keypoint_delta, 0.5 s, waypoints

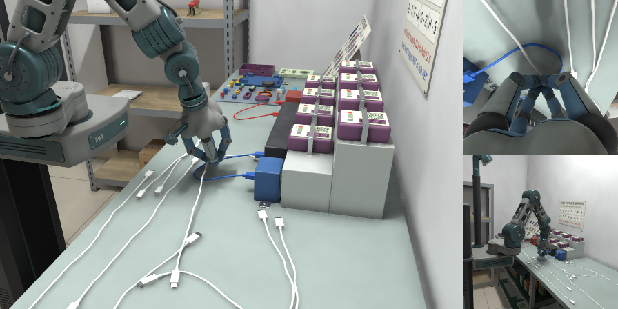R -48 431 883, 21 94 27, -16 -24 96, 1, tips 0 -9 158, 11 0 158, 0 11 159, -10 0 160. Base. Camera 1276, 0 44 90, 100 1 0

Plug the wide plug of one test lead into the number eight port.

R491503538489500514485502504t500516490i475500484m500472482r527500482 B500500500
